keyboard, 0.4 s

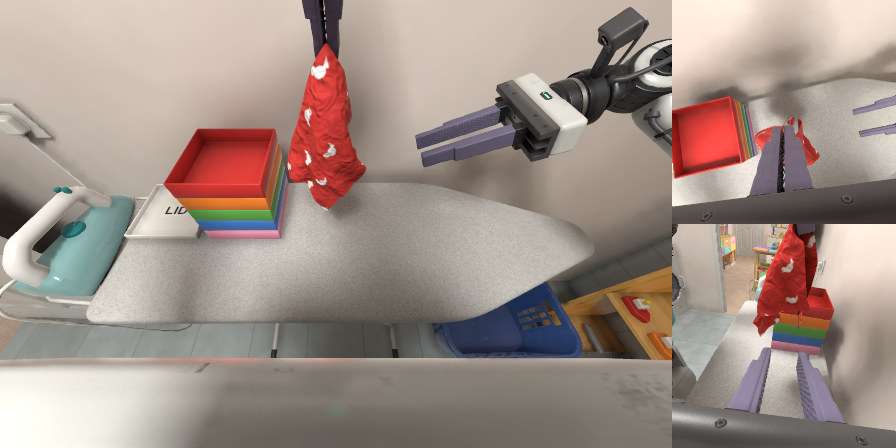R 147 226 307, -92 39 0, 0 0 100, 34. L -10 90 312, 4 93 38, 100 0 -9, 3. Base. Head 0 55. Camera 1341, 0 82 57, 100 0 0

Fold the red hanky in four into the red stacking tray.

L> z3
